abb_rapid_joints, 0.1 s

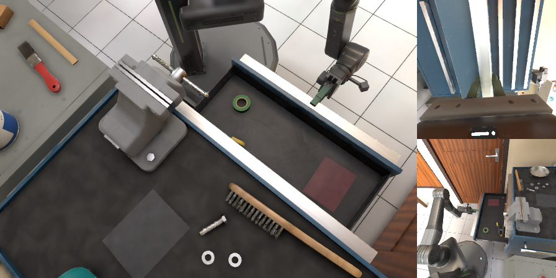R joints 39 84 85 -83 91 -100, 286 -477 636, -72 -69 0, 0 0 100, 24. Torso joints 314. Camera 27 -858 1551, -9 31 -95, 99 -7 -12
MoveAbsJ [38.9,84.2,85.4,-83.0,91.4,-100.3], vmax, fine, tool0;
g_MoveTo 23.9;
Set_torso [314.2];

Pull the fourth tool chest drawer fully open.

MoveAbsJ [34.6,84.2,84.9,-79.4,91.9,-100.6], vmax, fine, tool0;
g_MoveTo 0.0;
